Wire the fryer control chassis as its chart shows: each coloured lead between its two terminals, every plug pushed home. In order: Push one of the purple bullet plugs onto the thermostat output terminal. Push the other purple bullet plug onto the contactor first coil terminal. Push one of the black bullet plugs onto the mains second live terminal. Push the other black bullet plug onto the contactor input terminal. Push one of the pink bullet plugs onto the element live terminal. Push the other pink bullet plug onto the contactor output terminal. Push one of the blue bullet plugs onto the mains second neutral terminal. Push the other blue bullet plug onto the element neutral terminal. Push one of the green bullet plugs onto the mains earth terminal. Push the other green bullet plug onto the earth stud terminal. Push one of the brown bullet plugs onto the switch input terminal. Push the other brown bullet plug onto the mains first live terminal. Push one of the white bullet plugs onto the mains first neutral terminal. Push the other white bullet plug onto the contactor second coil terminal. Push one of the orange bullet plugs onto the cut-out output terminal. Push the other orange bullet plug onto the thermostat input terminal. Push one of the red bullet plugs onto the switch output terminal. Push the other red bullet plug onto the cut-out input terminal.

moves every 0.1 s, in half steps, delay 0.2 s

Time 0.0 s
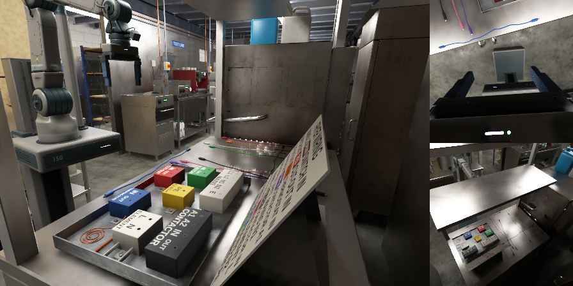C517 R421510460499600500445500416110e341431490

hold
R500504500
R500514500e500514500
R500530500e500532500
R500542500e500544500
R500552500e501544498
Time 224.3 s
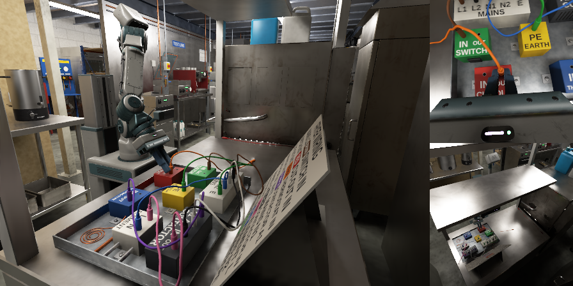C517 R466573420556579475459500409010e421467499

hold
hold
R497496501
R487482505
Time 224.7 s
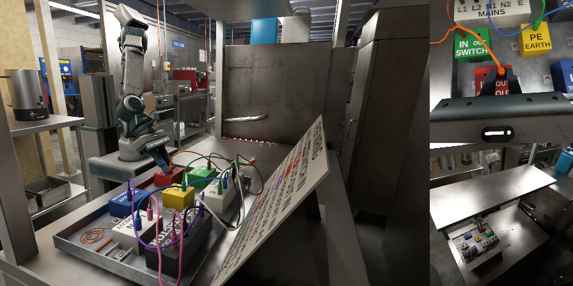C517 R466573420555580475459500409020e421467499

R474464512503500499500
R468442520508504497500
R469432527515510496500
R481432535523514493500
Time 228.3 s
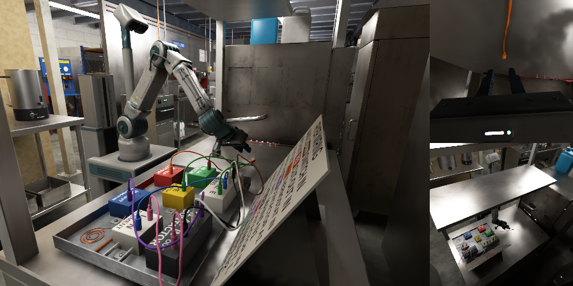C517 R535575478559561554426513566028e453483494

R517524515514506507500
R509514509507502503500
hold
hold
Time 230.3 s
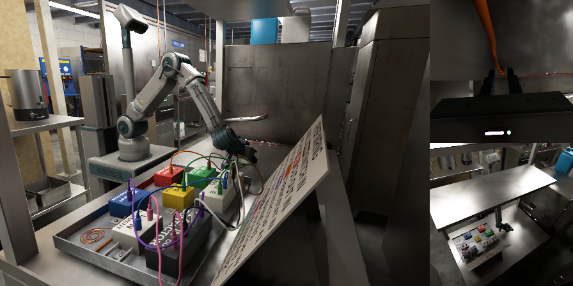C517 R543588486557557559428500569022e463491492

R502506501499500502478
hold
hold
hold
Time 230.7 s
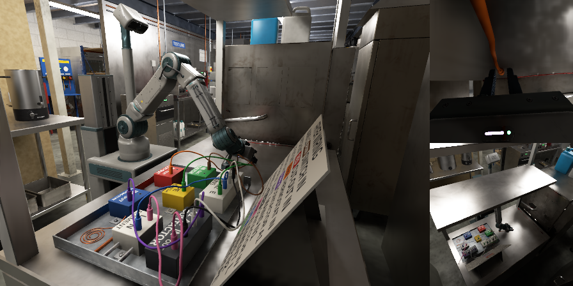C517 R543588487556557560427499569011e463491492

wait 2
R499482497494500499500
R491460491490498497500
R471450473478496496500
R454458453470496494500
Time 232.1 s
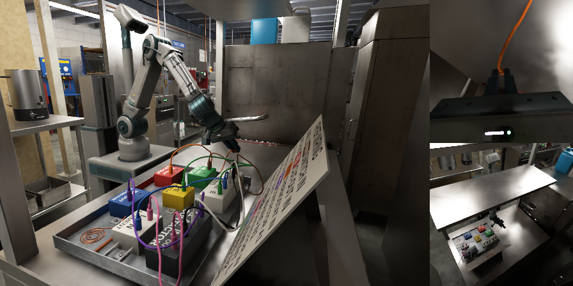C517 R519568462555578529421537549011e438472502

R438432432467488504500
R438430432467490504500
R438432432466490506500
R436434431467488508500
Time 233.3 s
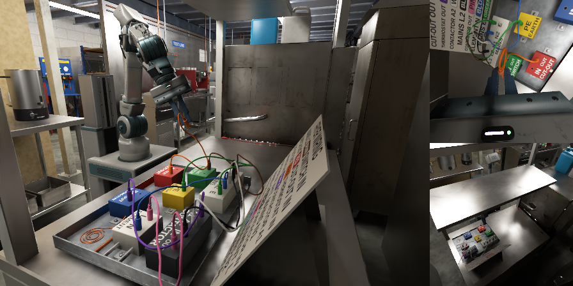C517 R475536415539589476408537490011e418465508

R439552428469486518500
R441564429468488520500
R446574434471490519500
R451578441473490518500
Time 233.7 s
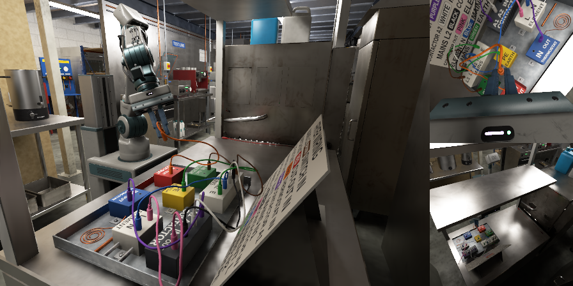C517 R462546399530586459406521473011e420466503

R463574453479492516500
R472566466482494514500
R485550481488496510500
R492536489492498507500
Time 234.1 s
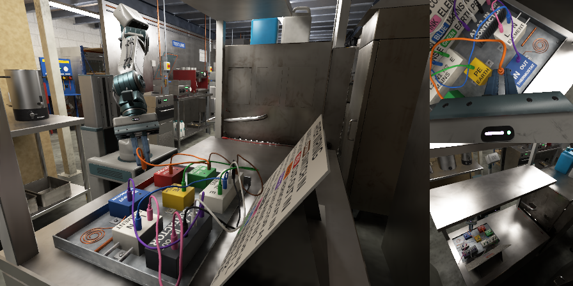C517 R454560389524583449406506466011e423469495

R497518496
hold
hold
R502500501
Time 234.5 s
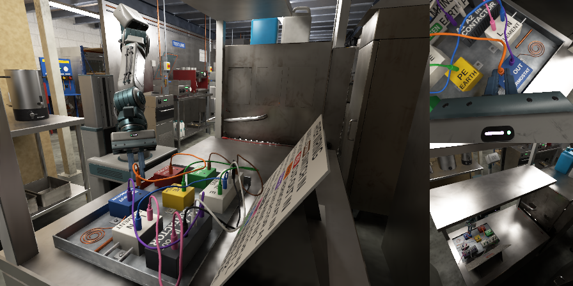C517 R452567387521581445407500464011e424470492

hold
hold
R502512501
R504522502
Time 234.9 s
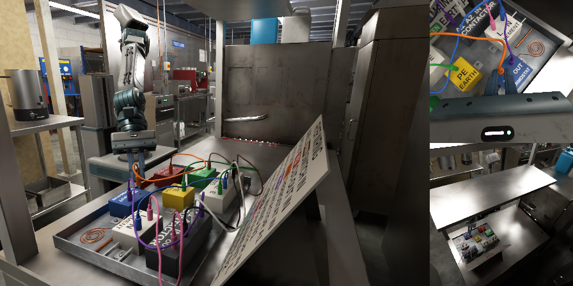C517 R452567387521581445407500464011e424471492

R502522501
R500516500
R500514500
R503516499
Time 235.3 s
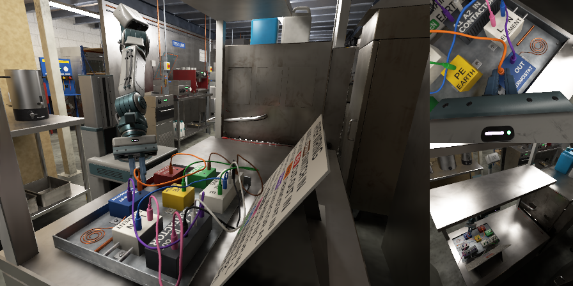C517 R452571388521581445407500464011e424471490

R503514499
hold
hold
R501520498
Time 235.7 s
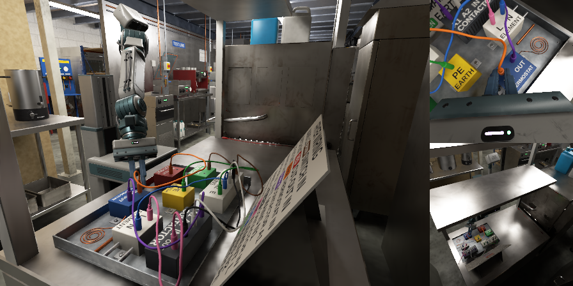C517 R452572388521580444407500464011e424472489

R501528498
R501528498
hold
R502520501
hold
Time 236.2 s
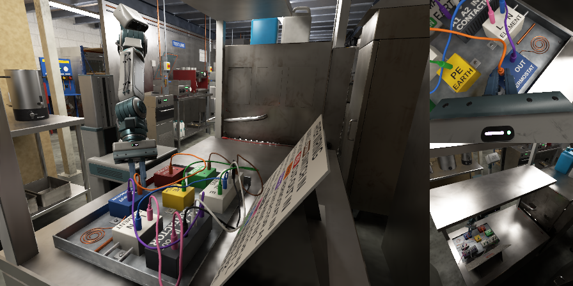C517 R452573388522580444407500464011e423472488

R502518501
R502508501
R502498501e514500507
R502496501e513500506
Re505498503
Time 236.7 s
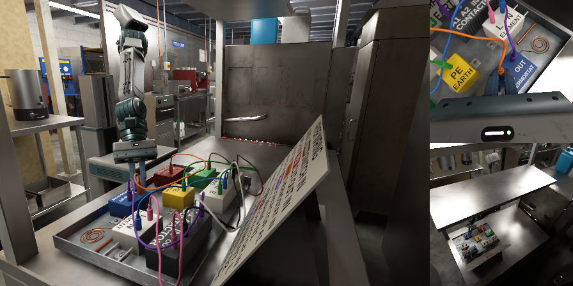C517 R452573387521581445407500464011e424472489

hold
hold
R500498500
R500502500500500500510
hold
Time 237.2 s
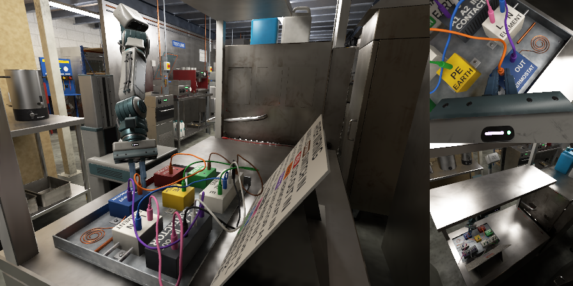C517 R452573387521581445407500464011e425472489

hold
hold
R498498504
R494482513
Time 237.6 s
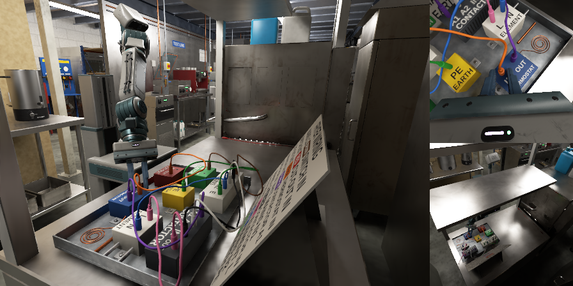C517 R452573388521581445407500464021e425472489

R490462524501500498500
R486438538503504495500
R484424548505508489500
R492420563510514480500
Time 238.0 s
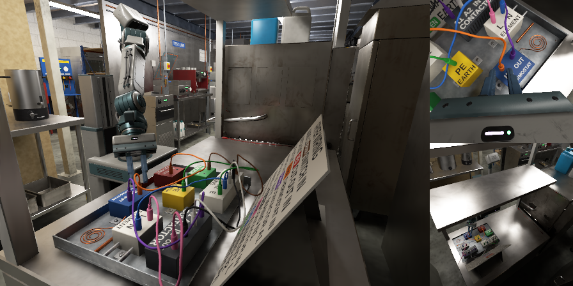C517 R450566392522581446406502465021e423469496

R501424572512518475500
R521438577516520472500
R539452579518522473500
R557468579518522473500
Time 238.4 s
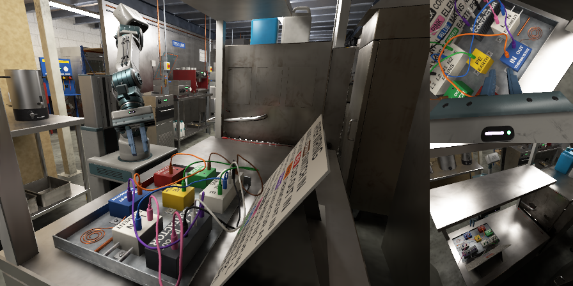C517 R452549409530581449405523480021e411463512

R569476578518520473500
R577486575518520473500
R584492574519520476519
R589500572519520476500
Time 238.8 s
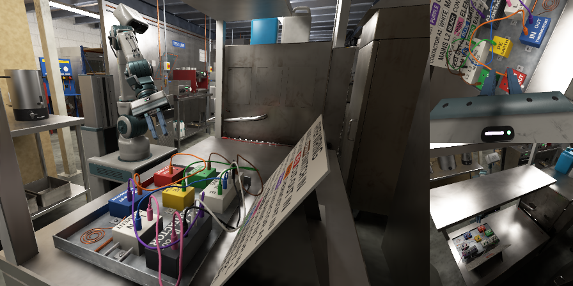C517 R465544423537580453408540496021e402462520

R589504568518518477500
R590506566518516477500
R592508567517516479500
R593512565518516482500
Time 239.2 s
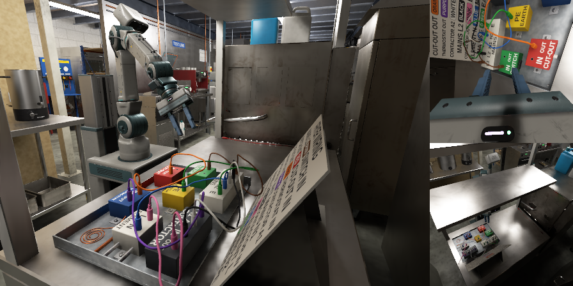C517 R484545437544579458417554514040e403462521

R592512562518516482500
R592514562519514480500
R591514564518514482500
R591516564518514482500
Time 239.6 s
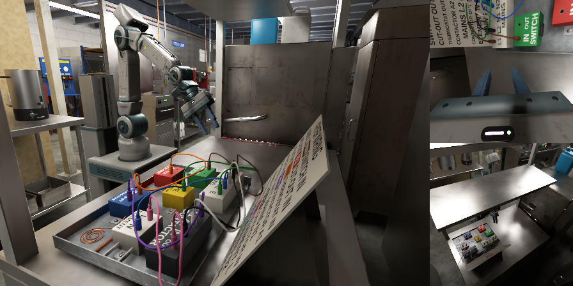C517 R506548452551578463429562533040e410462520

R591516564518514482500
R589516563519514483500
R590518566519514483500
R591520564519516483500
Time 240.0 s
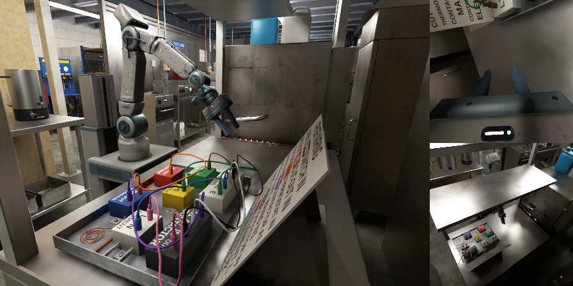C517 R523551464556576467439565546040e420464518

R589520563521516484500
R589518563521514484500
R587520563522514482500
R589522563524516483500
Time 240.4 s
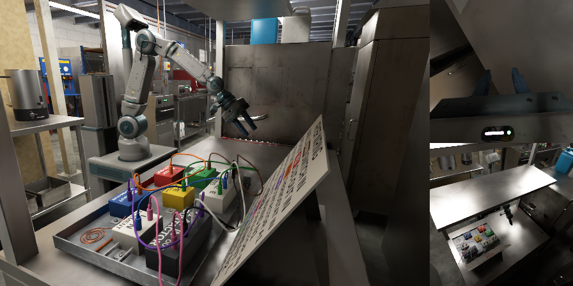C517 R542555477561574471453563562040e434467520

R589522563524516483500
R590522562524514483500
R590522562526514484500
R589524559528514484500
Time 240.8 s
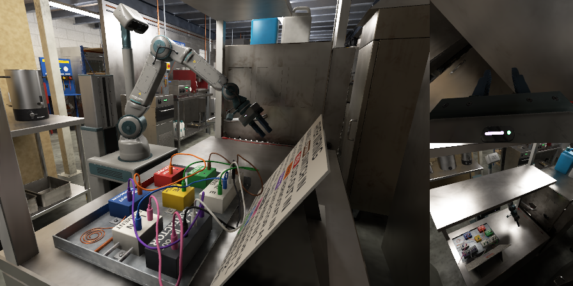C517 R564561492567570477470554579040e449474525

R590524562526514484500
R589524559526514484500
R589524559527514486500e563554531
R590524557527514486500e562560532
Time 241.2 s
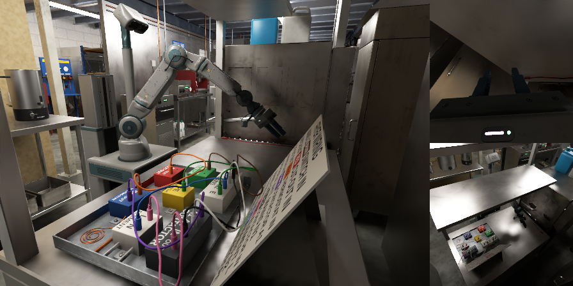C517 R581566503572567482483542589040e463483529

R590524562527512486500e560564532
R589524559526512488500e558570531
R590522557526510488500e558578532
R589524559526510488500e556586532
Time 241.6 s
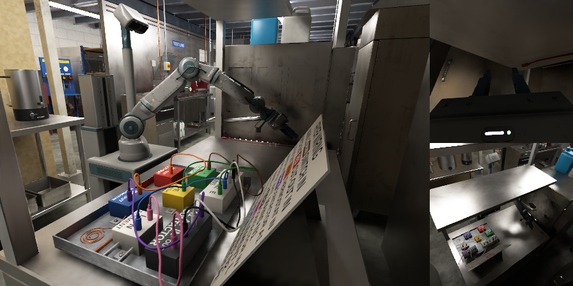C517 R603572517577563488497523597040e476497536

R586526553523510489500e554592531
R574526545520508490500e546590525
R559524535517506493500e536580513
R540522522513504495500
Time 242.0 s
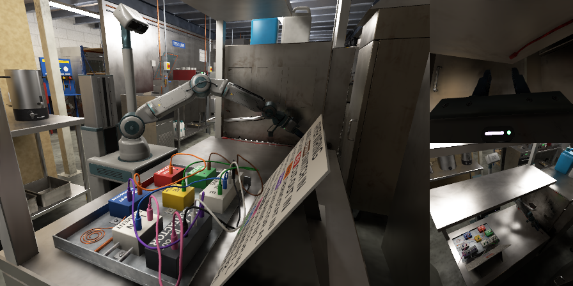C517 R620578528580559492505506600040e487516543

R527516509509504495500
R513510500506502496500
hold
hold
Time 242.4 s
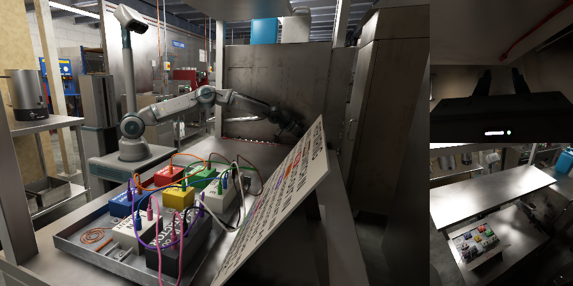C517 R624581530582557494507500600040e491526543

hold
R512512503500498500494
R523524507
R523532507497498501500
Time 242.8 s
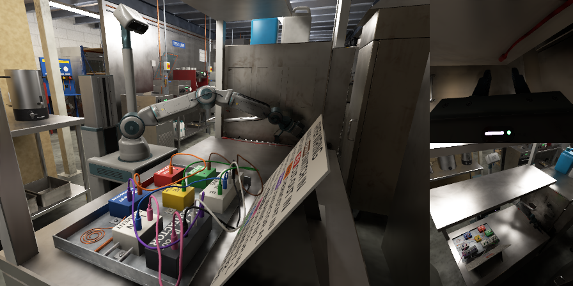C517 R625581530582557495507500600034e492527542

R517528506498498499500
R510522503
R507522499
R504512502
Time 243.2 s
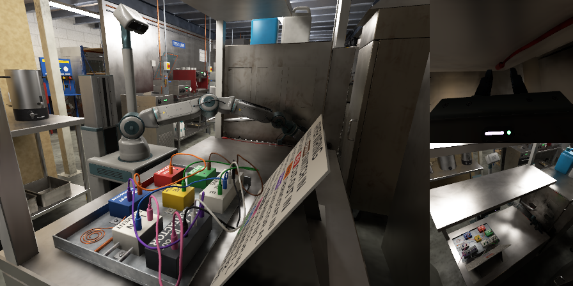C517 R629588531582557495506500600034e495537541

hold
R500502500
R500502500500500500466
hold
R501502498499500502500
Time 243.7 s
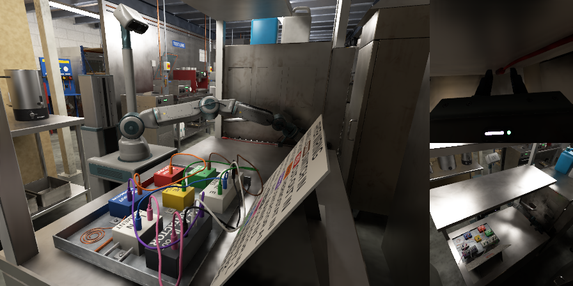C517 R630589532582557495506500600022e495538541

hold
hold
hold
R496480498496498500500
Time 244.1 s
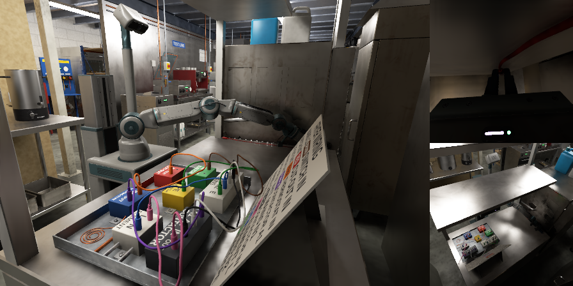C517 R630589532582557495505500600010e495539541

R490460493490494502500
R469450476480488504500
R449460458472484507500
R434468448470482507500
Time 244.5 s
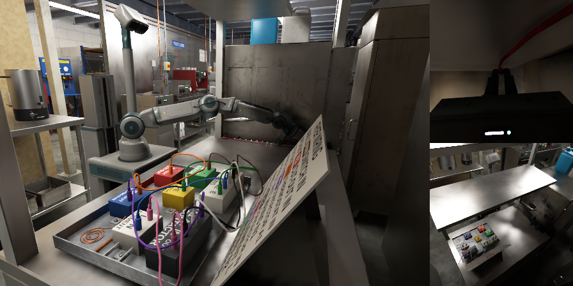C517 R628584531581558495502506600010e493530541

R431474446468480507500
R429474445467478508500
R431474446469478509500
R432474447469480509500
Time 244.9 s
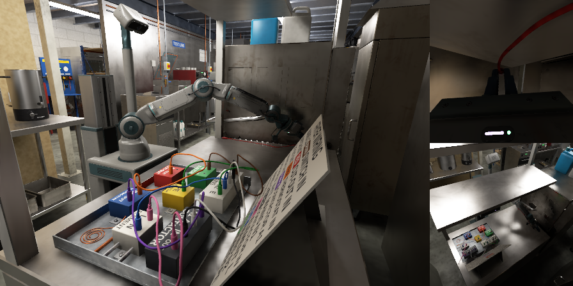C517 R614577520580560493488528595010e484509534

R434474448469480509500
R436474449469478509500
R435474446469478509500
R437476447469478509500
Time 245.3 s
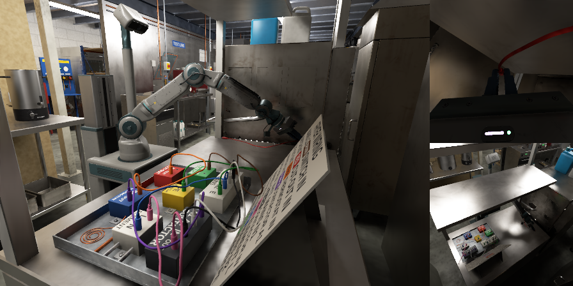C517 R600572509577563491471547583010e475495526

R436478449469478509500
R437480447471478510500
R435480446471478510500
R435482446471476510500
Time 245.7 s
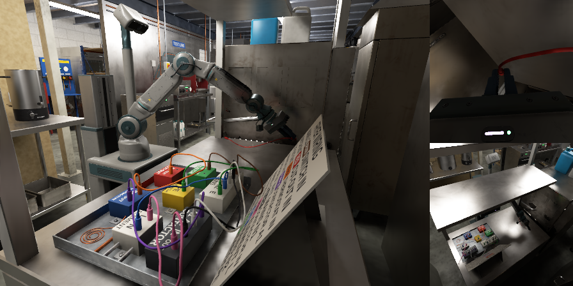C517 R586567498575566489455562564010e464485519

R434484448471476510500
R431486444471476510500
R430486444471476510500
R429486441472476511500
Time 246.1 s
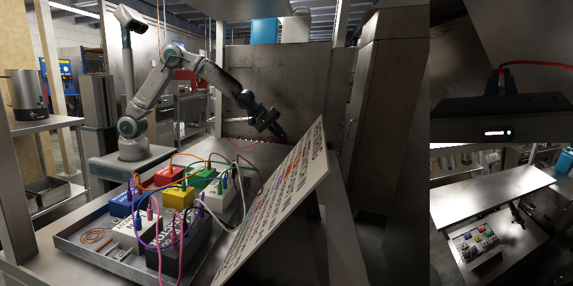C517 R572563487572568487441570540010e453478511

R427486440472476511500
R427484440472476511500
R425482439472476511500
R425482439472476511500
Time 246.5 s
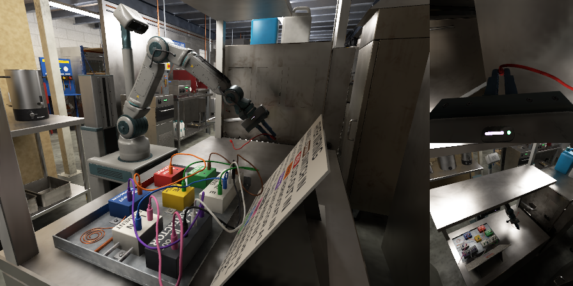C517 R555559473569571485430570510010e441473504

R423480438472476511500
R424476441472474511500
R427474440474474512500
R427476440473474514500
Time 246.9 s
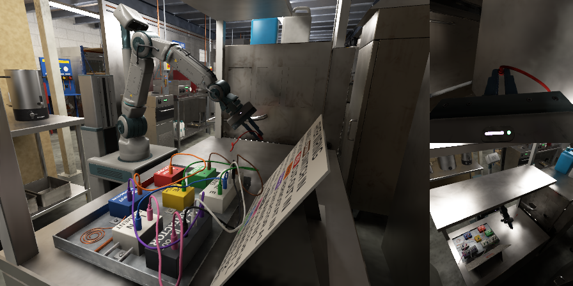C517 R539554461566573483425564483010e427469499

R429476441473474514500
R430476442474474512500e451492492
R432478443474474512500e453494491
R434484443474474512500e461496494
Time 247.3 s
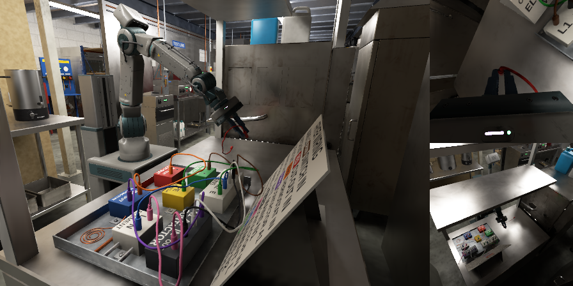C517 R525550450563575481425553460010e416467498

R438488445475472515500
R439494446475472515500
R439502446476474513500
R443512448476474513500
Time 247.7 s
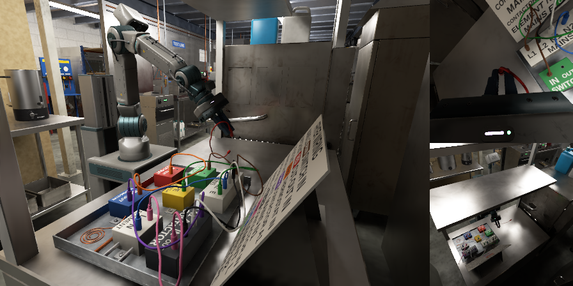C517 R510546437560577480433535434010e408466497

R447524450476472513500
R452542452475472515500
R457556457478474514500
R467564466480476513500
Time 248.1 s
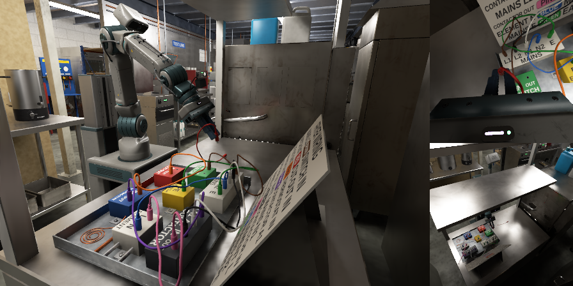C517 R499550428558579478444518419010e403468491

R476564475484480510500
R486552487488488507500
R494536495493492505500
R499516497
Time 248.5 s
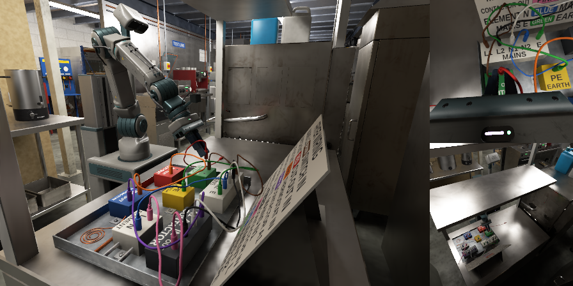C517 R493563421555580477457503410010e401472483

hold
R500500500
hold
hold
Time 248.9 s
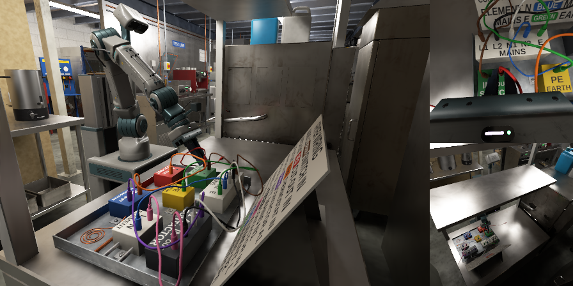C517 R493566421554581476460500409010e402472481

R499508502
R498516504
R498520504
R499518502
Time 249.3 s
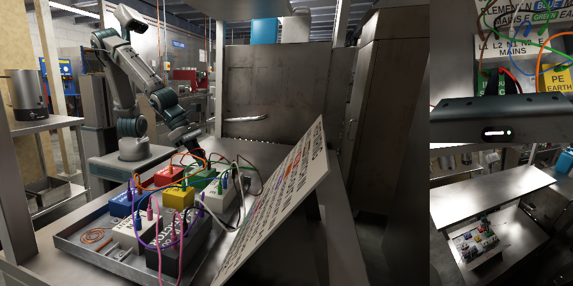C517 R492568421554581476459500409010e402473481

R500526500
R500534500
R500530500500500500500
hold
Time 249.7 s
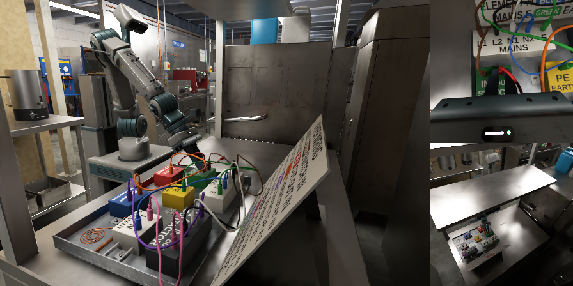C517 R492572421555580475459500409011e403474478

hold
hold
R498510499502500501500
R500504500500500500510
R500502500
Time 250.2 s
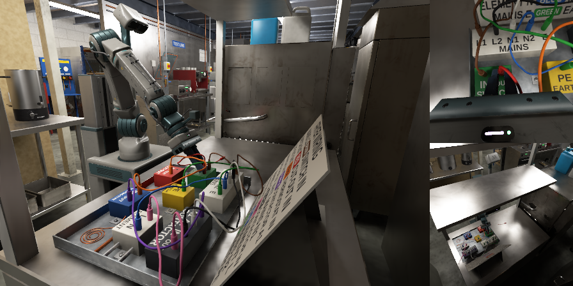C517 R492572421556579475459500409011e402474478

hold
hold
R497496501
R487482505
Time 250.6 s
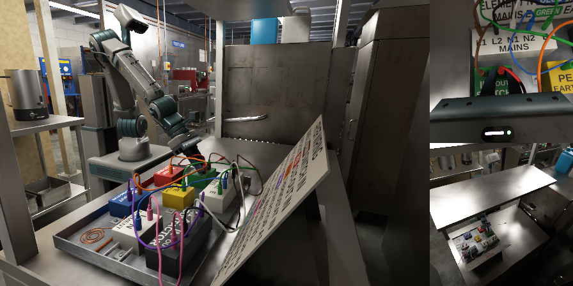C517 R493573421555579475459500409021e402474478

R475464510
R466438515507504499500
R464422518515508496500
R471416519523512493500
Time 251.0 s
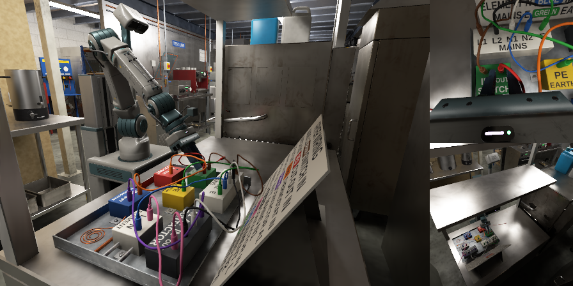C517 R489567423555579475459500409020e397471484

R481420522530516493500e474488541
R494438526532518493500
R501454530534518494500
R507468532534518494500
